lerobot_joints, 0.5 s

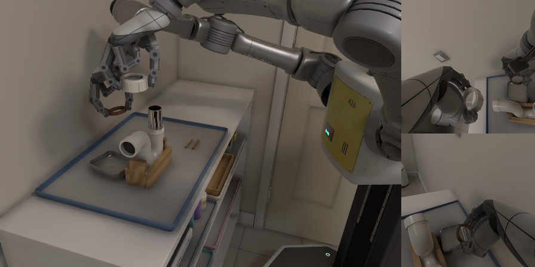R joints 102 31 -70 47 -91 78 -149, 758 12 191, -19 7 -98, 97 18 -17, 40, tips 14 22 134, 26 78 136, 6 78 135, -11 46 60. L joints 129 59 -101 98 95 -75 73, 689 166 319, 0 0 -100, -98 -18 0, 50, tips 13 -17 134, 26 -84 135, 7 -82 135, -11 -47 60. Torso joints 573. Camera 604 825 539, -8 -88 -46, -100 7 4
{"right_j1.pos": 102.4, "right_j2.pos": 31.4, "right_j3.pos": -70.0, "right_j4.pos": 47.5, "right_j5.pos": -90.7, "right_j6.pos": 78.2, "right_j7.pos": -149.2, "right_grip.pos": 39, "right_thumb_x.pos": 13.8, "right_thumb_y.pos": 21.6, "right_thumb_z.pos": 134.0, "right_index_x.pos": 25.5, "right_index_y.pos": 78.5, "right_index_z.pos": 135.5, "right_middle_x.pos": 6.3, "right_middle_y.pos": 77.7, "right_middle_z.pos": 135.4, "right_ring_x.pos": -11.1, "right_ring_y.pos": 46.2, "right_ring_z.pos": 60.1, "left_j1.pos": 129.2, "left_j2.pos": 59.5, "left_j3.pos": -100.8, "left_j4.pos": 98.0, "left_j5.pos": 94.8, "left_j6.pos": -74.5, "left_j7.pos": 73.4, "left_grip.pos": 48, "left_thumb_x.pos": 13.1, "left_thumb_y.pos": -16.9, "left_thumb_z.pos": 134.0, "left_index_x.pos": 26.4, "left_index_y.pos": -83.7, "left_index_z.pos": 135.5, "left_middle_x.pos": 6.8, "left_middle_y.pos": -82.3, "left_middle_z.pos": 135.3, "left_ring_x.pos": -11.1, "left_ring_y.pos": -46.7, "left_ring_z.pos": 60.4, "t1.pos": 572.9}

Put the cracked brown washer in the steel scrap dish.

{"right_j1.pos": 94.7, "right_j2.pos": 29.2, "right_j3.pos": -70.6, "right_j4.pos": 46.2, "right_j5.pos": -90.9, "right_j6.pos": 72.0, "right_j7.pos": -153.0, "right_grip.pos": 25, "right_thumb_x.pos": 13.8, "right_thumb_y.pos": 35.5, "right_thumb_z.pos": 131.9, "right_index_x.pos": 24.5, "right_index_y.pos": 70.9, "right_index_z.pos": 134.2, "right_middle_x.pos": 6.3, "right_middle_y.pos": 71.3, "right_middle_z.pos": 133.5, "right_ring_x.pos": -11.1, "right_ring_y.pos": 46.0, "right_ring_z.pos": 60.4, "left_j1.pos": 129.3, "left_j2.pos": 59.5, "left_j3.pos": -100.8, "left_j4.pos": 98.1, "left_j5.pos": 94.9, "left_j6.pos": -74.6, "left_j7.pos": 73.5, "left_grip.pos": 34, "left_thumb_x.pos": 13.1, "left_thumb_y.pos": -37.9, "left_thumb_z.pos": 130.0, "left_index_x.pos": 24.9, "left_index_y.pos": -71.1, "left_index_z.pos": 133.4, "left_middle_x.pos": 7.1, "left_middle_y.pos": -74.2, "left_middle_z.pos": 133.3, "left_ring_x.pos": -11.1, "left_ring_y.pos": -46.8, "left_ring_z.pos": 60.5, "t1.pos": 573.0}
